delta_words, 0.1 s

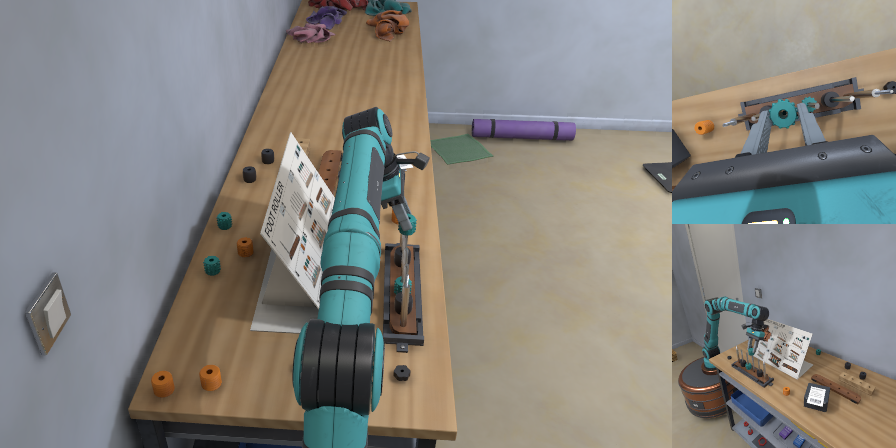R 153 779 1110, 40 91 -3, -7 0 -100, 38. Base. Camera 1824, 0 58 81, 100 0 0

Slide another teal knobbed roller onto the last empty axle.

R left 1 down 4 away 2 close 10 B500500500
